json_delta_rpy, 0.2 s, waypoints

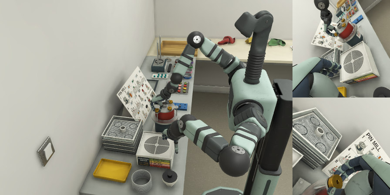R 523 -165 212, -1 -1 -100, 97 -24 0, 20, tips 13 21 104, 20 55 105, 5 53 104, -9 34 53. L 386 202 294, 0 0 -100, -50 87 0, 81, tips 13 11 103, 18 -89 104, 3 -90 105, -11 -90 102. Base. Camera 290 1048 1118, 20 -81 -55, -98 -20 -5

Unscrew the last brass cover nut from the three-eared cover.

{"right": {"position": {"x": 0.8, "y": 1.0, "z": -0.6}, "rotation": {"roll": 0.0, "pitch": 0.1, "yaw": 26.3}, "grip": 0.06, "thumb": {"thumb_x": 1.0, "thumb_y": 15.0, "thumb_z": -3.5}, "index": {"index_x": -1.0, "index_y": -8.5, "index_z": -2.0}, "middle": {"middle_x": 0.0, "middle_y": -5.1, "middle_z": -1.8}, "ring": {"ring_x": 0.0, "ring_y": 0.0, "ring_z": -2.1}}, "left": {"position": {"x": 0.3, "y": -0.7, "z": 0.1}, "rotation": {"roll": 0.1, "pitch": 0.0, "yaw": 0.0}, "thumb": {"thumb_x": 0.1, "thumb_y": -0.7, "thumb_z": 0.2}, "index": {"index_x": -0.1, "index_y": -0.4, "index_z": -0.2}, "middle": {"middle_x": 0.1, "middle_y": -0.2, "middle_z": 0.0}, "ring": {"ring_x": 0.1, "ring_y": -0.2, "ring_z": -0.1}}, "base": {"forward": 0.0, "left": 0.1, "turn_left": 0.0}}
